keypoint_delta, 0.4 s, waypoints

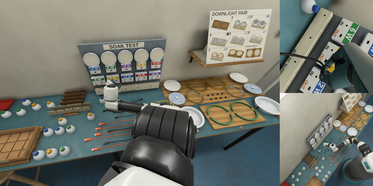R -152 547 597, 46 43 78, -89 24 40, 0, tips 15 36 124, 16 58 126, 6 45 63, -10 43 56, -22 41 51. Base. Head -69 46. Camera 722, 0 72 69, 100 0 0

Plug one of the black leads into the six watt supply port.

R432526488444509524451509512t502517494i503482493m500500499r500501499l500500500 B500500500 E501500
